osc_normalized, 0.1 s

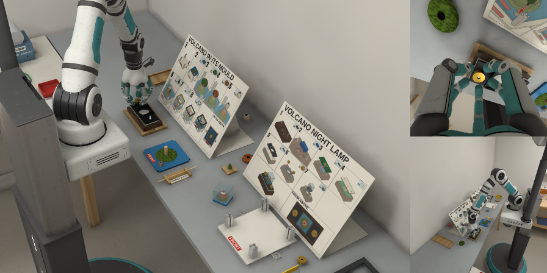R 408 332 928, 0 0 -100, -54 -84 0, 40, tips 0 -28 146, 27 -9 146, 16 23 147, -16 23 146, -27 -8 147. Base. Camera -352 -1268 2196, 43 64 -64, 83 -55 0

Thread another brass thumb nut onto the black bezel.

[0.002, -0.041, 0.066, 0.000, 0.001, 0.011, 0.48, 0.000, 0.000, 0.000, 0.000, 0.000, 0.000, 0.000, 0.000, 0.000, 0.000, 0.000, 0.000, 0.000, 0.000, 0.000, 0.000, 0.000, 0.000]
